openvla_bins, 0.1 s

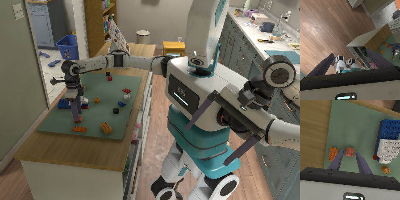R -365 76 1200, -4 84 53, 0 -54 84, 49. L 163 119 663, -47 71 53, -72 -65 24, 128. Base. Camera 770, 4 -84 -53

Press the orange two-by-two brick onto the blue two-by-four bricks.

128 131 130 128 128 128 92 128 128 128 128 128 128 255 128 128 128
